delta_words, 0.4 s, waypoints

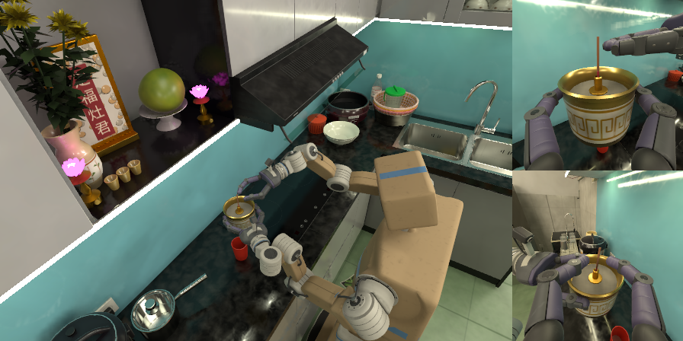R -101 739 774, -83 14 -55, -55 0 83, 25, tips 0 -21 146, 0 21 147. L -119 800 743, -43 5 90, 90 0 43, 101, tips 0 60 147, 0 -57 147. Camera 1219, -5 63 77, 100 8 0

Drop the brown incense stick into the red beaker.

R left 16 down 2 near 10 tipaway 0 close 1t500500500i500501500 L up 1 near 1 tipaway 0 close 15t500465498i500550492
